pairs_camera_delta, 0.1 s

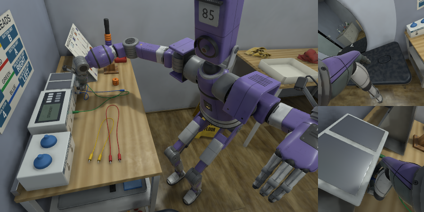R -496 -68 1129, -19 96 22, -25 -26 93, 0, tips 16 36 104, 18 58 107, 6 45 62, -10 44 56. L 253 144 408, -8 76 64, 78 -35 52, 96, tips 15 12 123, 21 -106 124, 4 -106 125, -13 -107 122. Base. Camera 1517, 8 -76 -64

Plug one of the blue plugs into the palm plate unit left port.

R: position x=-3 y=+2 z=-3 rotation rx=-0.3 ry=-0.5 rz=-0.1 grip=-1 thumb thumb_x=+4 thumb_y=+17 thumb_z=-10 index index_x=+4 index_y=-19 index_z=-13 middle middle_x=+0 middle_y=+0 middle_z=+0 ring ring_x=+0 ring_y=+0 ring_z=+0 | L: position x=-1 y=+0 z=+0 rotation rx=+0.0 ry=+0.0 rz=+0.0 | base forward=+0 left=+0 turn_left=+0.0
